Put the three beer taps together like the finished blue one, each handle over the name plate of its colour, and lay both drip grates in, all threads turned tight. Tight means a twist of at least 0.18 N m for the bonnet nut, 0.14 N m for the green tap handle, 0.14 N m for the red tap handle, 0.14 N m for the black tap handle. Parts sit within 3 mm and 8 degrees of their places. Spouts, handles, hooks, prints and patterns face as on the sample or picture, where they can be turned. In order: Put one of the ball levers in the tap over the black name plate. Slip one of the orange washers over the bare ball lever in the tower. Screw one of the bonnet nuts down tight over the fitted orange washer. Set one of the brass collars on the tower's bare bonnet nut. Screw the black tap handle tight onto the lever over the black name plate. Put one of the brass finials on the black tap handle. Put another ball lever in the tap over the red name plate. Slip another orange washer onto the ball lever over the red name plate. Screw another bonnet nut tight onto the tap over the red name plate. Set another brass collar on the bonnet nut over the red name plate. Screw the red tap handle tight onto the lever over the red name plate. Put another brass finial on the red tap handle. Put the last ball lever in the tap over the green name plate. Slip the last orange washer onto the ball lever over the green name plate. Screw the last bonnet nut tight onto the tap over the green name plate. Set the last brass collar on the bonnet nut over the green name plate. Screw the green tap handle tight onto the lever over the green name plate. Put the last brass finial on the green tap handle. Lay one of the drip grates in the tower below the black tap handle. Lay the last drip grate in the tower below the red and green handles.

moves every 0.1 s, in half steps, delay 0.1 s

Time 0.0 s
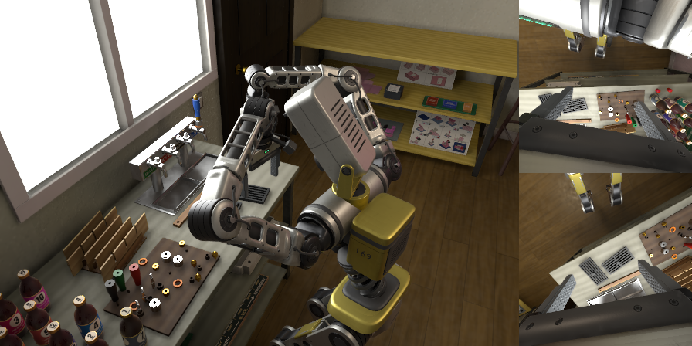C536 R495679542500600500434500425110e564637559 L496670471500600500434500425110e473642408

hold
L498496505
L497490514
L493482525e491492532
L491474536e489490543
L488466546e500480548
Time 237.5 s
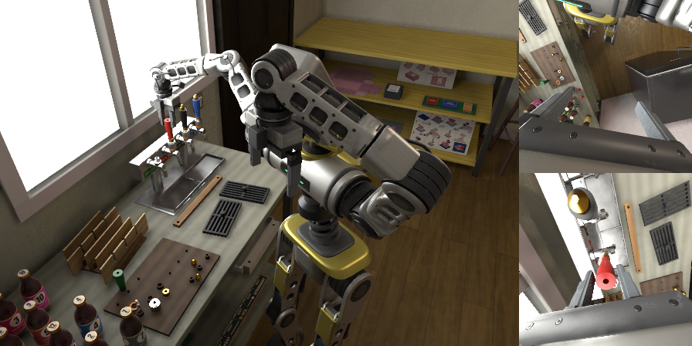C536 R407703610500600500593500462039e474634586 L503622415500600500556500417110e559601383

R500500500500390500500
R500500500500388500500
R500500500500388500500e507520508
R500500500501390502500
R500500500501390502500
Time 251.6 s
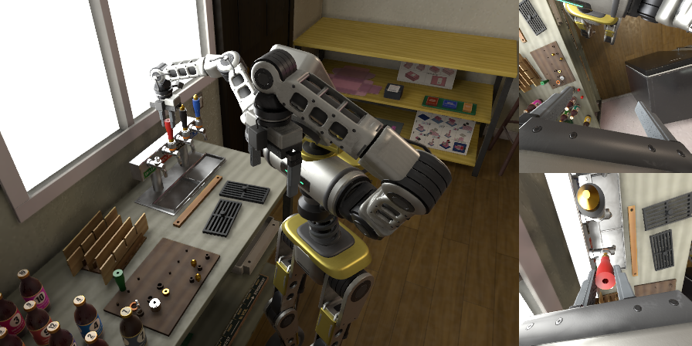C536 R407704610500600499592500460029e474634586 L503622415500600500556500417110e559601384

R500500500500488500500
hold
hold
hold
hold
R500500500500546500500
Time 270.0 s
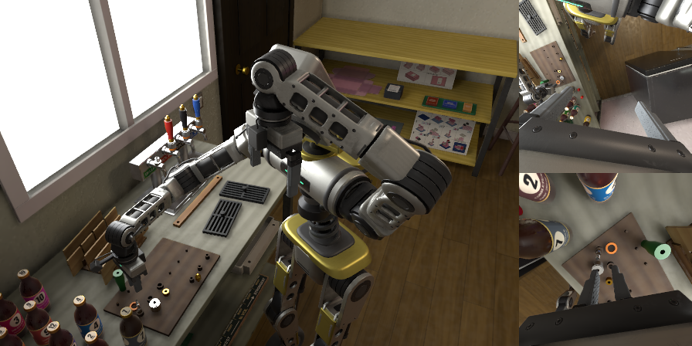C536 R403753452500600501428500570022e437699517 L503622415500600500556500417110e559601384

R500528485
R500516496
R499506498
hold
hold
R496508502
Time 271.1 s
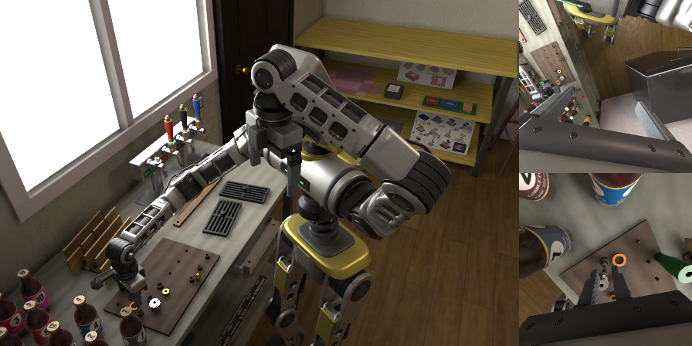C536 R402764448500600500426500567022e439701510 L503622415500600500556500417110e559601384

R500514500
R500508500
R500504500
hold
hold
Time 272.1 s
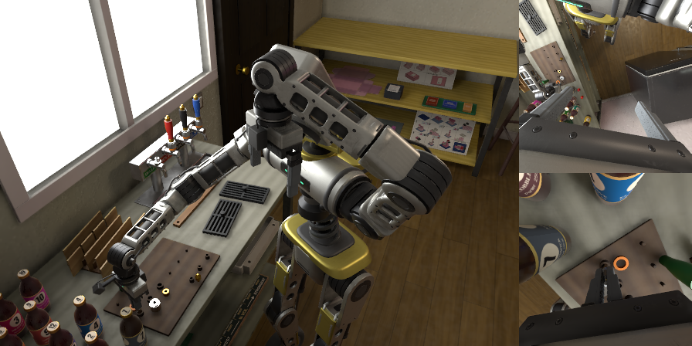C536 R402767448500600500426500567007e440702509 L503622415500600500556500417110e559601384

hold
R500490500
R500478500
R500462500
R501452502
R500450500
R500458500
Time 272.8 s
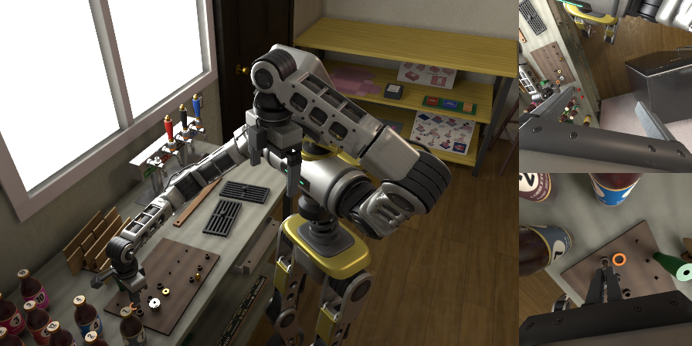C536 R402760448500600500426500567007e438700511 L503622415500600500556500417110e559601384

R500476500
hold
hold
hold
R500486504500498500500
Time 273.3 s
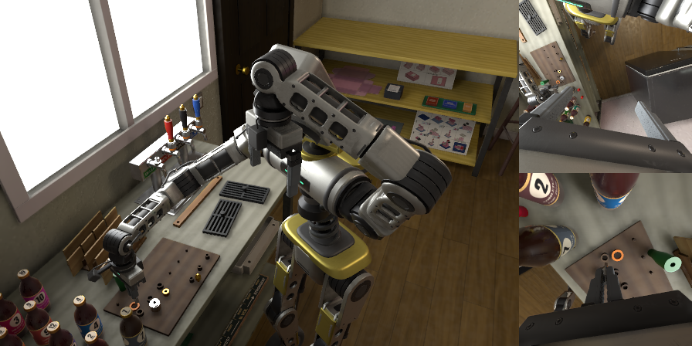C536 R402754448500600500426500567007e437698511 L503622415500600500556500417110e559601384

R499470513
R499458535500496500500e493496535
R497454557500492500500
R498458579500488500500
R497464594502488499500
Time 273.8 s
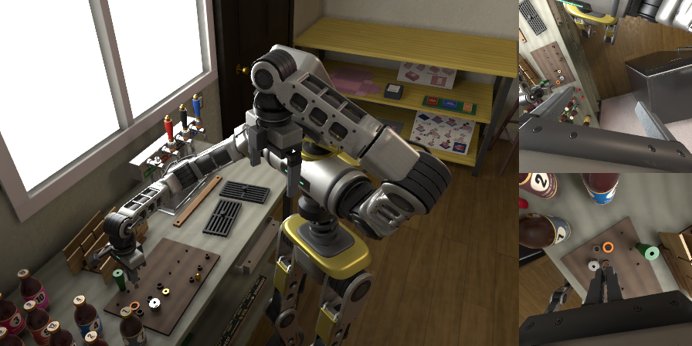C536 R401745458499600499423500564007e435697519 L503622415500600500556500417110e559601384

R497470603501488497500
R497470603499488498500
R497470603500488500500
R496472601502488499500
R496472601502488499500
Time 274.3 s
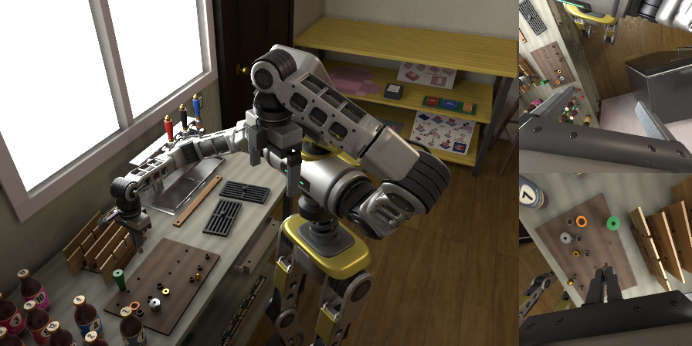C536 R400736488500600500415500553007e438689550 L503622415500600500556500417110e559601384

R496470601500488500500
R497470603500488500500
R498472602501488497500
R496472601502488499500
R496472601500488500500
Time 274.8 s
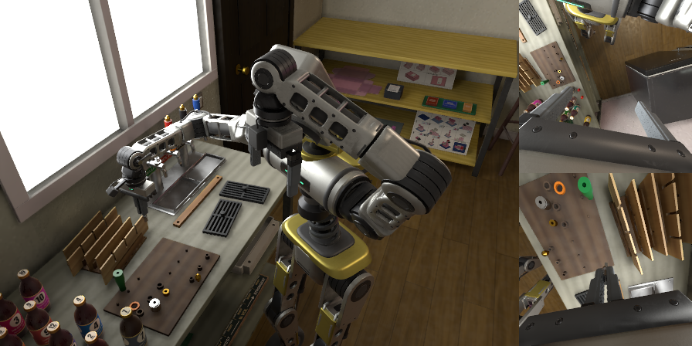C536 R399728514500600500410500544007e444678567 L503622415500600500556500417110e559601384

R497472603500488500500
R496470601500488500500
R496470601500488500500
R497470603500488500500
R497470603502488499500
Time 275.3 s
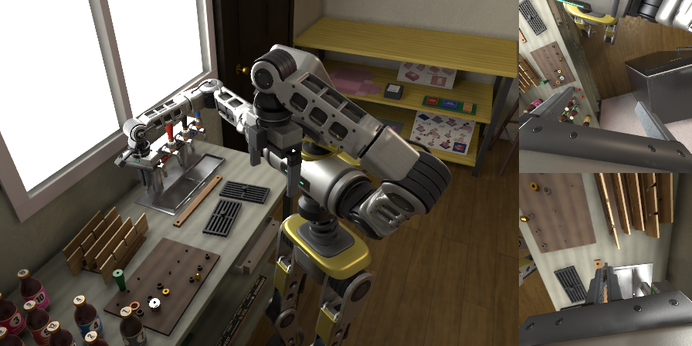C536 R398719544500600500405500532007e458651582 L503622415500600500556500417110e559601384

R496472601502488499500
R496472601500488500500
R496472601500486500500
R498474600500486500500
R498478596502488499500
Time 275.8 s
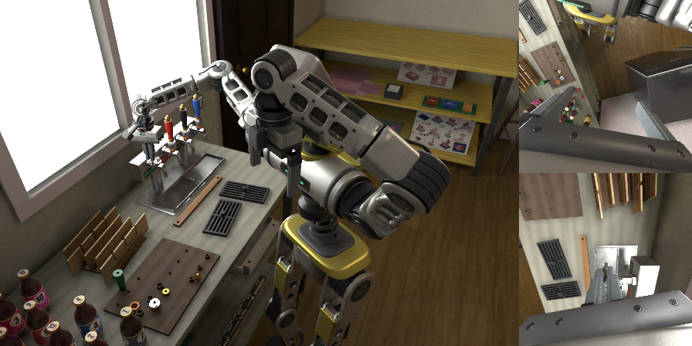C536 R397712572500600500402500521007e466640585 L503622415500600500556500417110e559601384

R496488581502490499500
R498500564500492500500
R500510541
R500516522502498499500
R499512507
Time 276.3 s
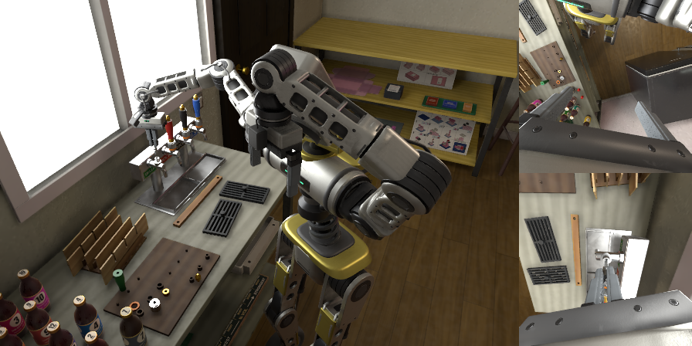C536 R396712587500600500401500515007e467641585 L503622415500600500556500417110e559601384

hold
R500500500
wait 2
R500504496
R500506494
R500508494
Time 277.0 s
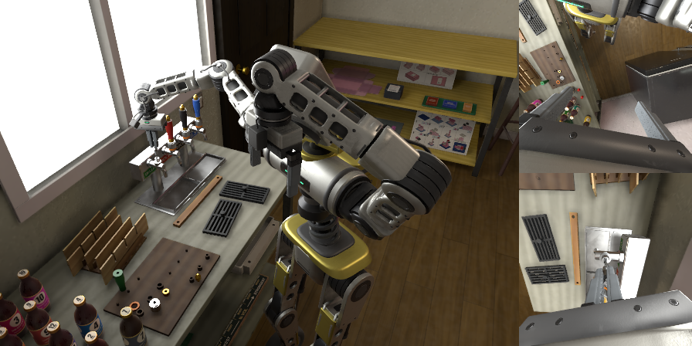C536 R396713587500600500401500515007e466641585 L503622415500600500556500417110e559601384

R500510496
R501510497
R500510500498500501500
R500510500
R500510500
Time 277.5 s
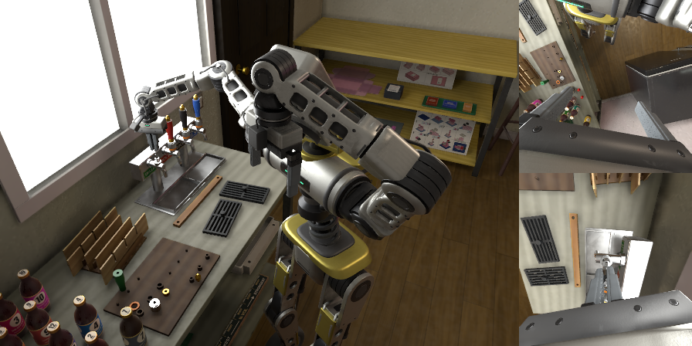C536 R396716586500600500401500515007e466642585 L503622415500600500556500417110e559601384

R500510500
R500512500
R500512500
R500510500
R500508500
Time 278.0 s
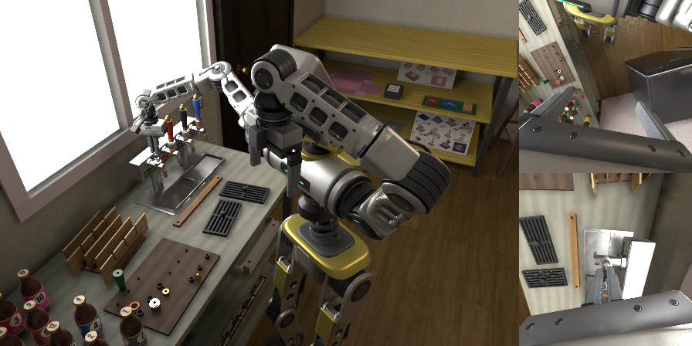C536 R396719586500600500401500515007e465643585 L503622415500600500556500417110e559601384

R500506500
R500504500500500500515
hold
hold
hold
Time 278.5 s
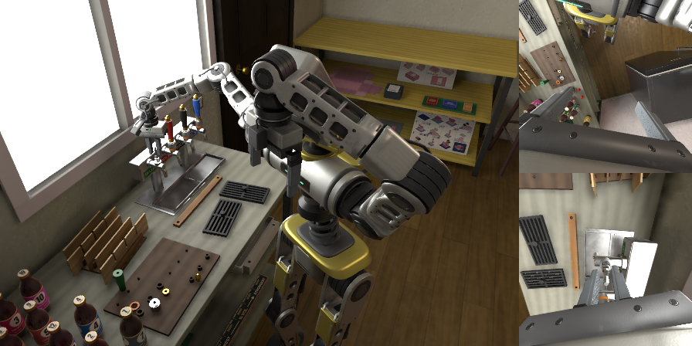C536 R396720586500600500401500515022e465643585 L503622415500600500556500417110e559601384

hold
hold
hold
hold
hold
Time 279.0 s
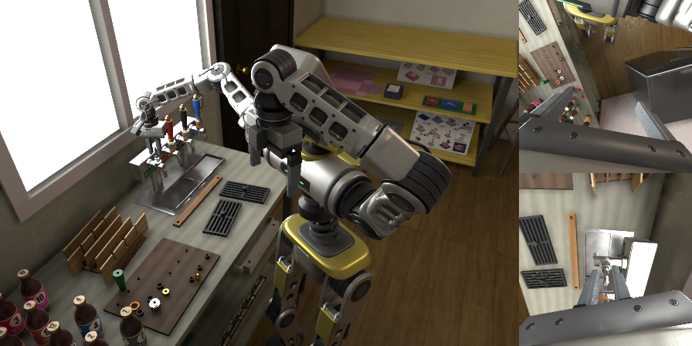C536 R396720586500600500401500515022e465643585 L503622415500600500556500417110e559601384

hold
R500484500
R500466500
R500452496
R501450487500498500500
R501468465500492500500
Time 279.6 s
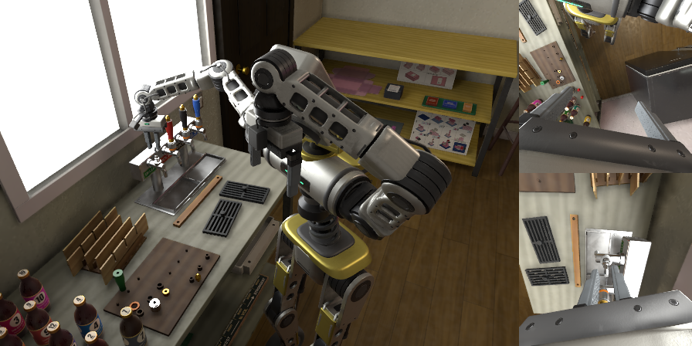C536 R396712586500600500401500515022e466641585 L503622415500600500556500417110e559601384

R500492442500484500500
R500516420500478500500
R499532408500474500523
R499540401500472500500
R501544400500472500500
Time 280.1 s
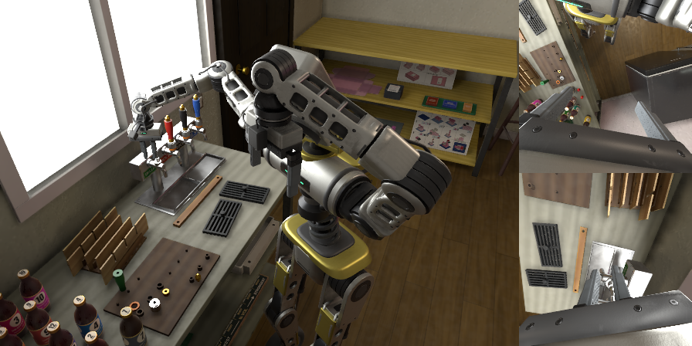C536 R396715563500600500400500493022e463643584 L503622415500600500556500417110e559601384

R501546400500472500500
R501546400500472500500
R501544400498472501500
R501544400498472501500
R501544400500472500500
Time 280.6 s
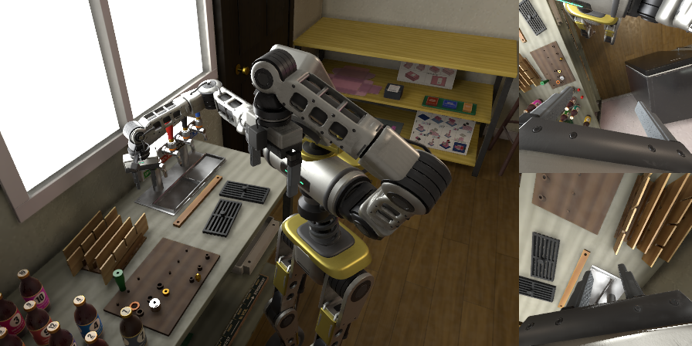C536 R396726539500600500405500470045e456656581 L503622415500600500556500417110e559601384

R500544399500472500500e460584454
R500544399500472500500
R499544401500472500500
R501546402500472500500
R501544400498470501500
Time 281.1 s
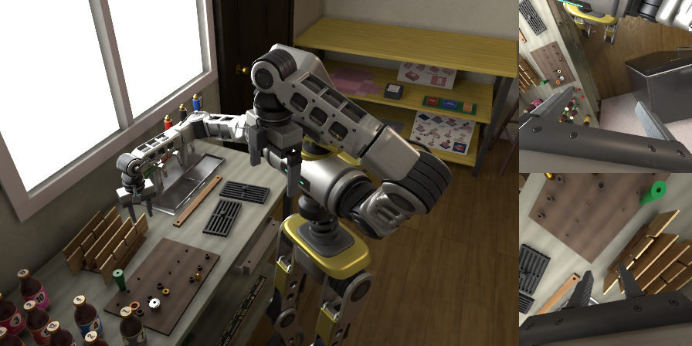C536 R397739511500600500416500445045e445679567 L503622415500600500556500417110e559601384

R501544400498470501500
R501544400500472500500
R501544400501472502500
R501544400499472503500
R501544400498472501500
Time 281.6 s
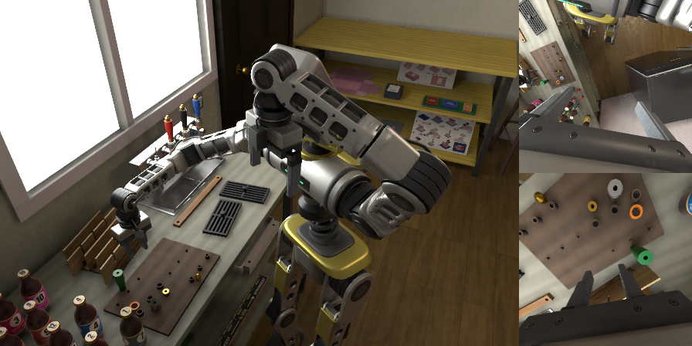C536 R397751484500600500435500424045e438693546 L503622415500600500556500417110e559601384

R499544401500472500500
R498546406500472500500
R501550413498474501500
R501552433498480501500
R500550457500486500500
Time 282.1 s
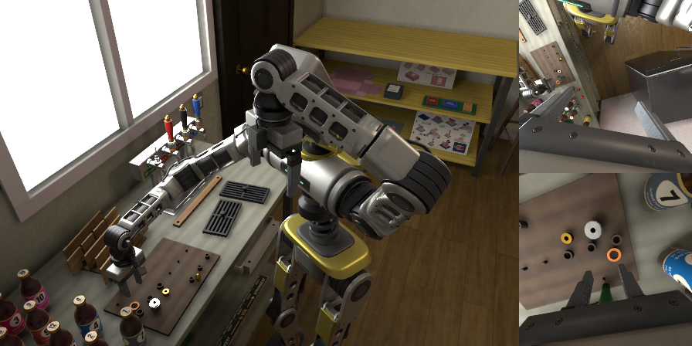C536 R397764459501600500456500410045e436698520 L503622415500600500556500417110e559601384

R498542479
R500532494499498503500
R501518502
hold
hold
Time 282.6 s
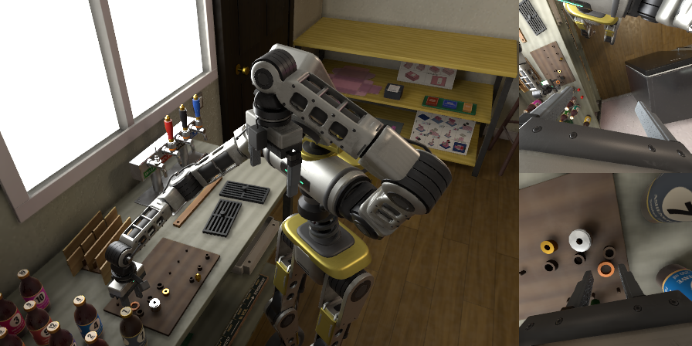C536 R397773455500600500460500408045e438700512 L503622415500600500556500417110e559601384

hold
R499506498
R497514499
R497516499
R500516500
R502512499
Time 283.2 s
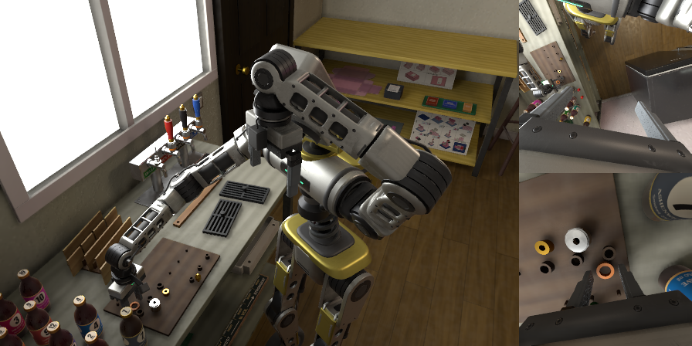C536 R397775455500600500460500408045e439701510 L503622415500600500556500417110e559601384

R500506500
hold
hold
R499500498500500500460
R500500500500500500460
R500500500500500500464
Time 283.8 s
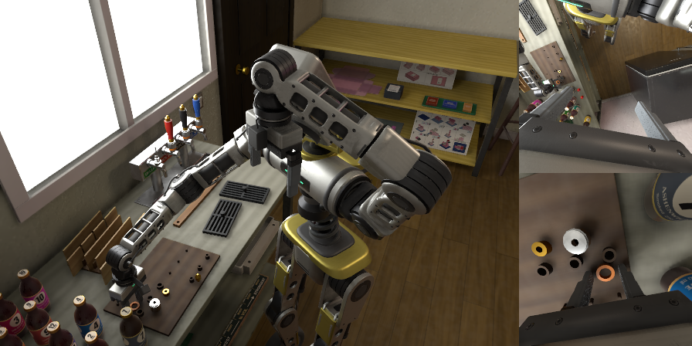C536 R397777454500600500460500408030e439701509 L503622415500600500556500417110e559601384

hold
hold
hold
R500484504
R501468513
R500454532500504500500
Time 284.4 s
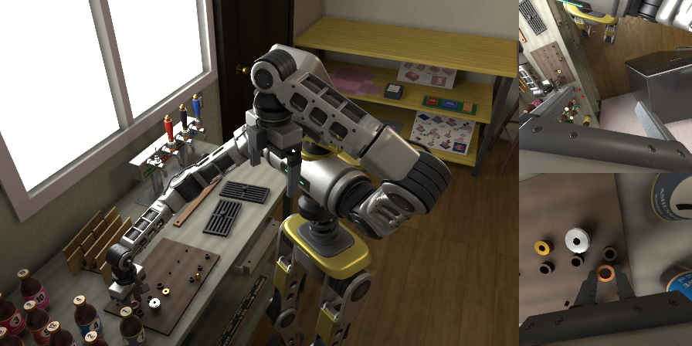C536 R397774455500600500460500408030e439701510 L503622415500600500556500417110e559601384

R500446554499506498500e489494569
R500444574499506498500
R499448589502506499500
R500450595502508499500
R501452597499508498500
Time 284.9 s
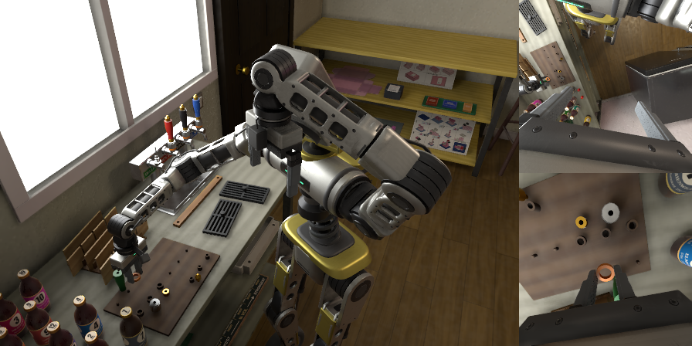C536 R396760473500600500455500411030e436698531 L503622415500600500556500417110e559601384

R501452597499506498500
R501452597500506500500
R501454597502508499500
R501454597502508499500
R500454595499506498500
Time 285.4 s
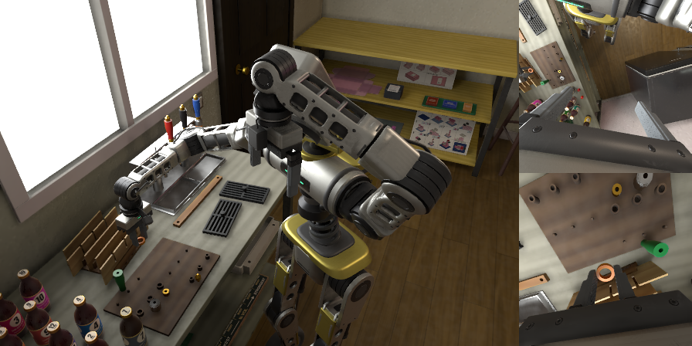C536 R397747500500600500449500414030e440688555 L503622415500600500556500417110e559601384

R500454595499506498500
R499452598502508499500
R499452598500508500500
R501454597500508500500
R501452597500506500500
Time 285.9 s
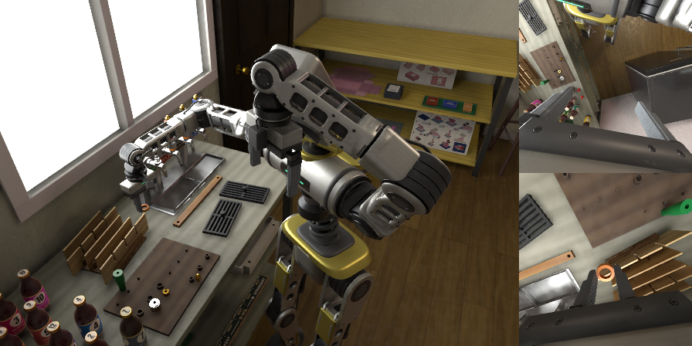C536 R396732529500600499443499418030e450667576 L503622415500600500556500417110e559601384

R501452597502506499500
R499452598502508499500
R501454597500508500500
R501454597500508500500
R501452597501508497500
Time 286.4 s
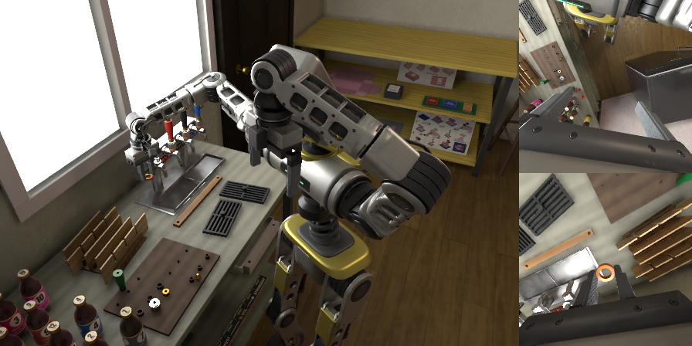C536 R396721553500600500438500422030e459651583 L503622415500600500556500417110e559601384

R498452596500506500500
R500456595500506500500
R500460591502506499500
R500472580502506499500
R500486565500506500500
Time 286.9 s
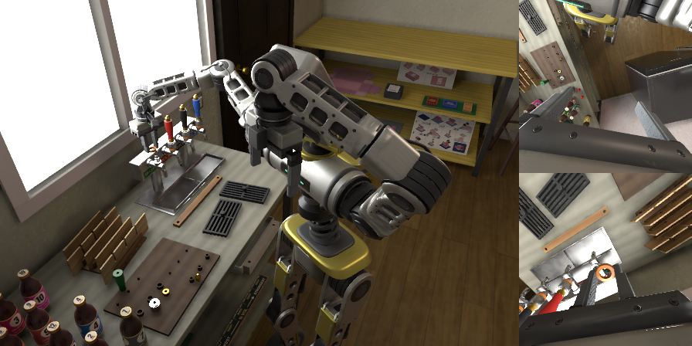C536 R396708579500600500433500426030e467641585 L503622415500600500556500417110e559601384

R500502543
R499512524
R499512509
hold
hold
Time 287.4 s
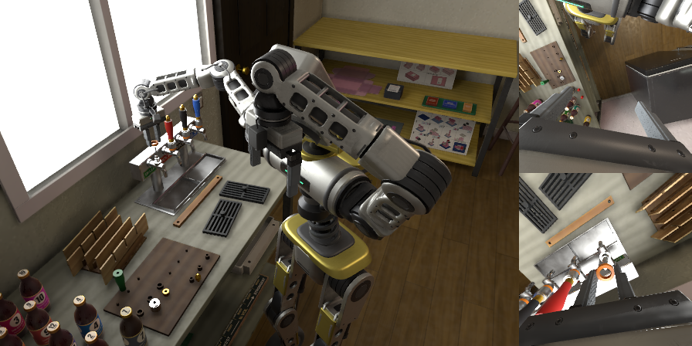C536 R396709587500600499432500427030e467641585 L503622415500600500556500417110e559601384

hold
R501508502
R499518503
R498532501
R500540500
R500548500
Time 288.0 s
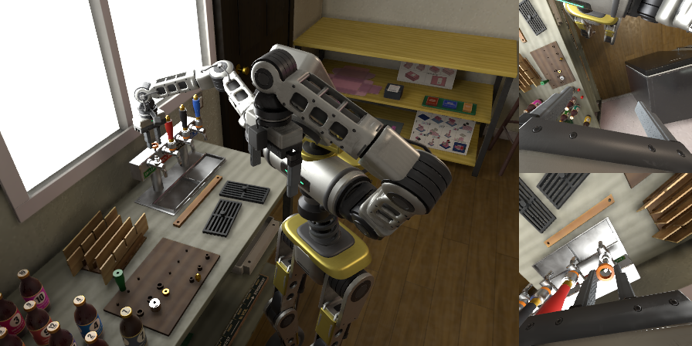C536 R396713588500600500432500427030e466642585 L503622415500600500556500417110e559601384

R500548500
R500538500
R500526500
R500518500
R500514500
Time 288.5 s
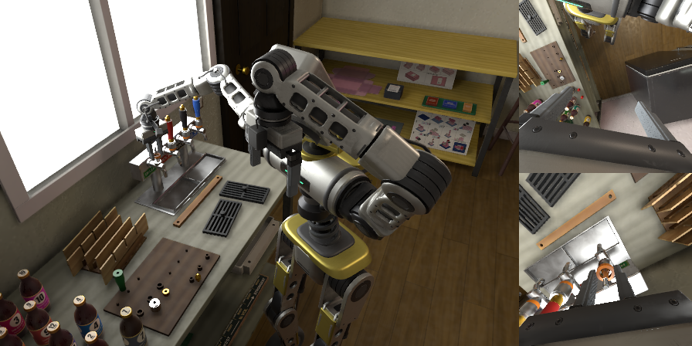C536 R396724588500600500432500427030e464645585 L503622415500600500556500417110e559601384

R500512500
R500512500
R500514500
R499512498
R499510498
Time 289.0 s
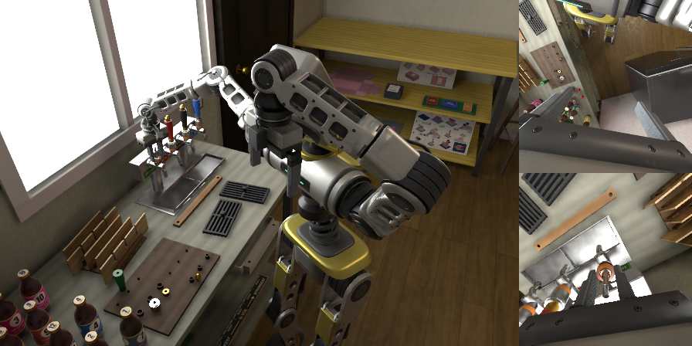C536 R396728588500600500432500427030e463647585 L503622415500600500556500417110e559601384

R500506500500500500515
hold
hold
hold
hold
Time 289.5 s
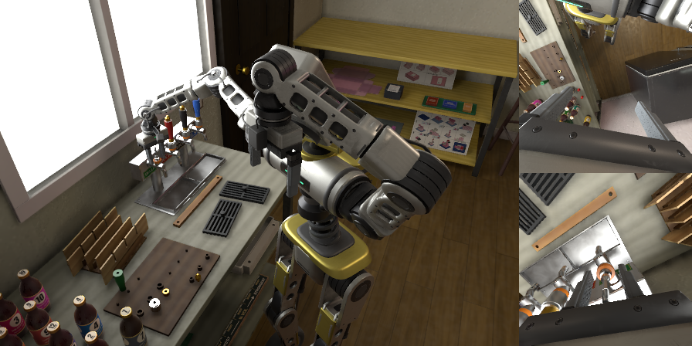C536 R396729588500600500432500427045e463647585 L503622415500600500556500417110e559601384

hold
R500484500
R500464500
R500440500
R502424499
R501422497
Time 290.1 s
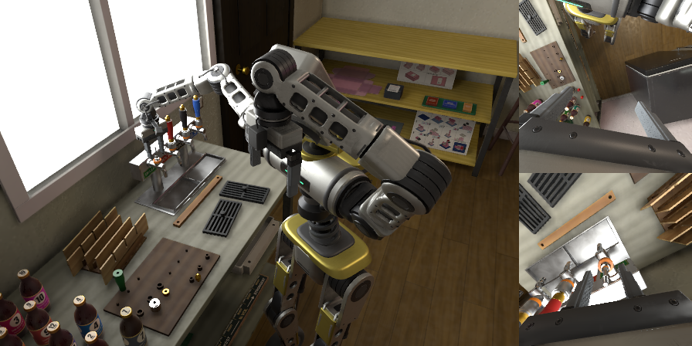C536 R396720587500600500432500427045e465644585 L503622415500600500556500417110e559601384

R501432491
R504458472500498500500
R506482450500496500500e508498503
R509508427500494500500e501504502
R511528409500494500500
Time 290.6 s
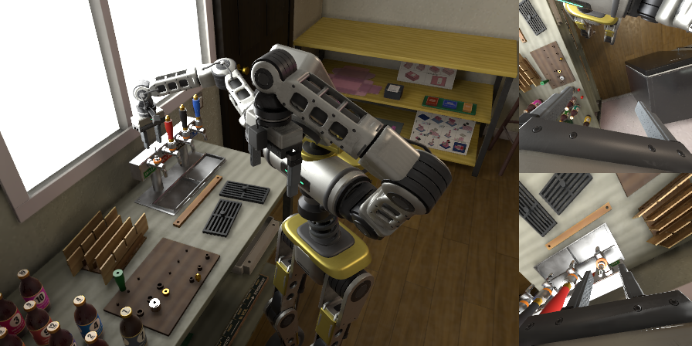C536 R398708577500600500434500425045e468640586 L503622415500600500556500417110e559601384

R512540402500494500500
R513544400500492500503
R513546400499492498500
R511544400499492498500
R511544400500492500500
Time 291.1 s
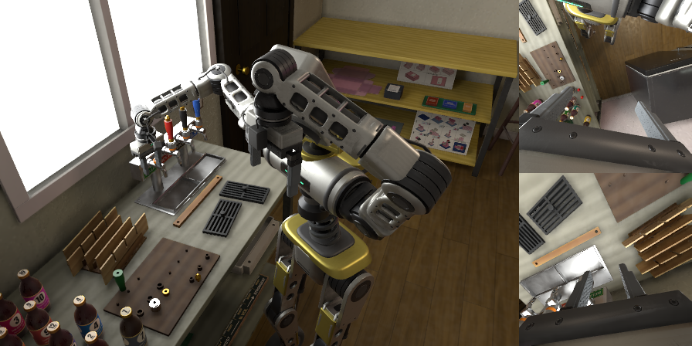C536 R401720550501600500439501421048e462647584 L503622415500600500556500417110e559601384

R513544400498492501500
R513544400498494501500
R511544400500494500500
R511544399500492500500
R511544399498492501500
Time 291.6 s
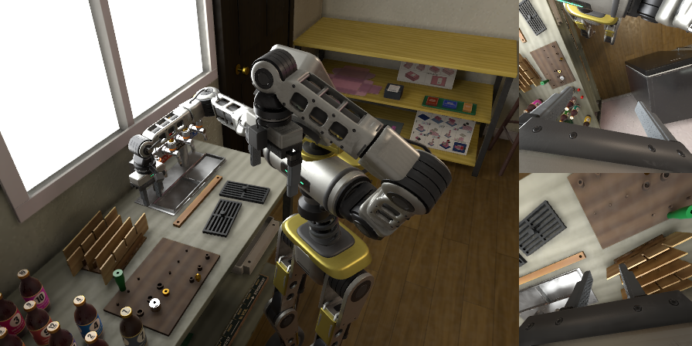C536 R404731525501600500444501417048e453662579 L503622415500600500556500417110e559601384

R513544400500492500500
R514544401500492500500
R511544400500492500500e468562431
R511544400500492500500e472556425
R511544400499492503500
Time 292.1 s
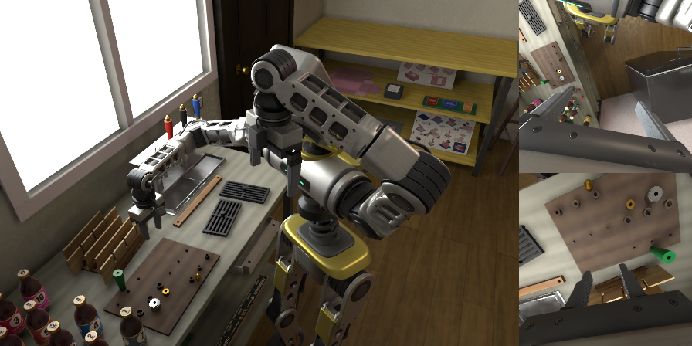C536 R407743498501600501450501413048e443684563 L503622415500600500556500417110e559601384

R513544400499494503500
R513544400500492500500
R513544400500492500500
R513546404500492500500
R511546411498494501500
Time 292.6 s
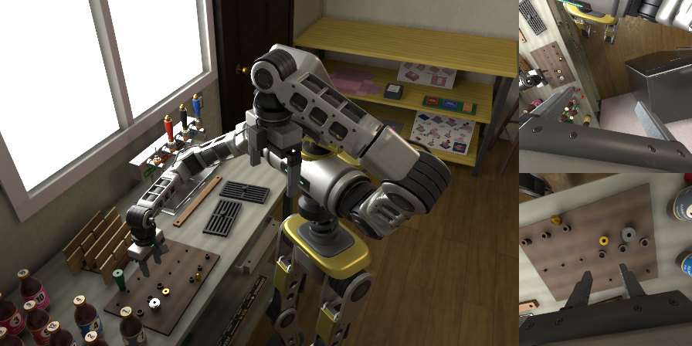C536 R411755470500600501457501410048e438698539 L503622415500600500556500417110e559601384

R508544425498494501500
R508542445
R504536466500496500500
R502528484
R500514496
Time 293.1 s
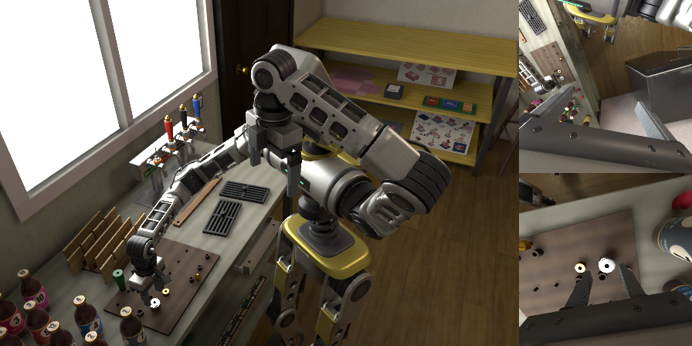C536 R413766454500600501461501408048e439703521 L503622415500600500556500417110e559601384

hold
hold
R500500500
R500502500
R500506500
R499512498
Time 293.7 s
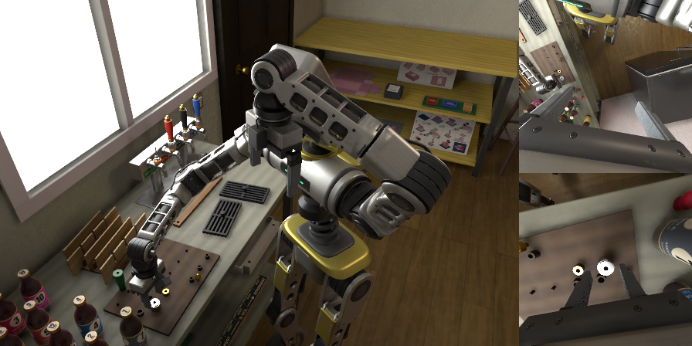C536 R413768454500600501461501408048e440704520 L503622415500600500556500417110e559601384

R499522498
R500528500
R500524500
R500516500
R502510499
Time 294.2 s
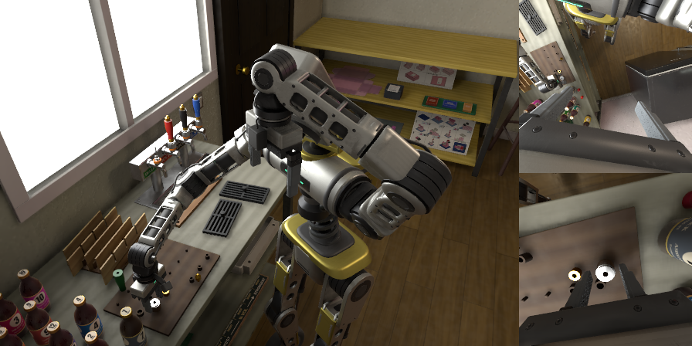C536 R413773454500600501461501408048e441705519 L503622415500600500556500417110e559601384

R500506500
R500504500
hold
hold
R500498500498500501460
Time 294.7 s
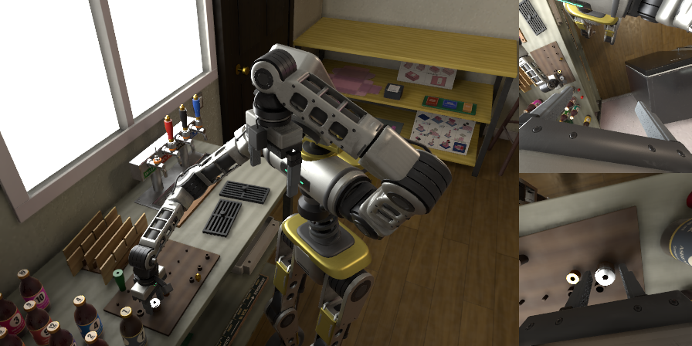C536 R413775454500600501461501408048e441706519 L503622415500600500556500417110e559601384

R500500500498500501460
R500500500500500500460
R500500500
hold
hold
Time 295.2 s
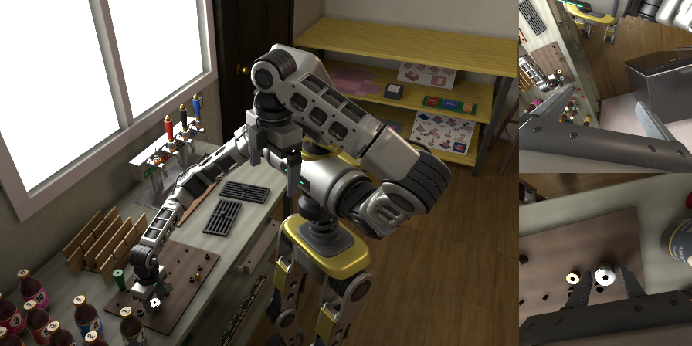C536 R413775454500600500461500408047e441706519 L503622415500600500556500417110e559601384

R500500500500500500467
hold
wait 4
R500482500
R500464504
R496446521500502500500e491490530
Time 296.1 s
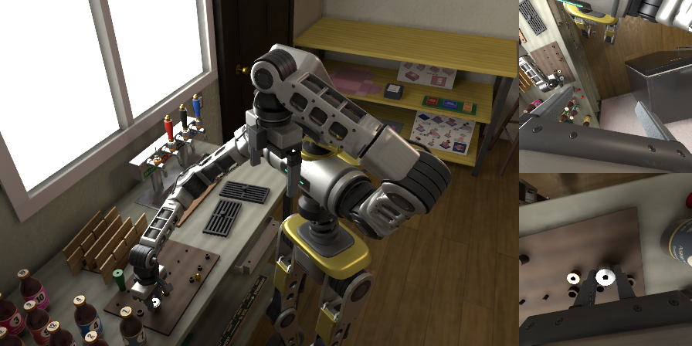C536 R413773454500600500461500408030e441705519 L503622415500600500556500417110e559601384

R494436543
R493436568
R490440586500502500500
R487448596
R488452598
